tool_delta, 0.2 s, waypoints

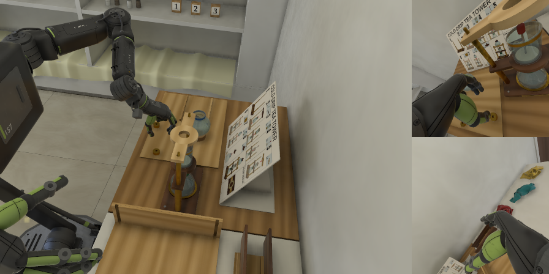R -154 392 246, 73 28 63, 54 33 -78, 96, tips 15 -12 123, 21 106 124, 4 106 125, -13 107 122, -28 104 102. L -108 760 837, 0 100 1, -94 1 -35, 47, tips 15 -16 124, 24 -78 125, 6 -78 126, -10 -41 66, -22 -39 59. Base. Camera 1699, 5 68 73, 100 -7 0

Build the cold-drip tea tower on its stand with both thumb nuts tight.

R499500500500500500500i500500500r500500500 L480501541500501505500t500500500i500500500r500500500l500500500 B500500500
